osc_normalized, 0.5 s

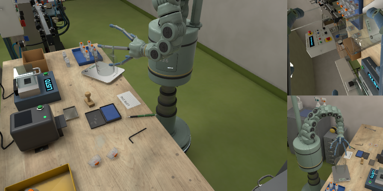R 293 -238 218, -38 -91 -19, 90 -31 -30, 182, tips 0 -100 191, 96 -31 191, 59 81 191, -59 81 192, -95 -31 191. Camera 1199 212 677, -75 -25 -62, -31 95 0

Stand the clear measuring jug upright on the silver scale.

[0.022, 0.050, 0.071, -0.005, 0.004, 0.002, -1.00, 0.000, 0.000, 0.000, 0.000, 0.000, 0.000, 0.000, 0.000, 0.000, 0.000, 0.000, 0.000, 0.000, 0.000, 0.000]
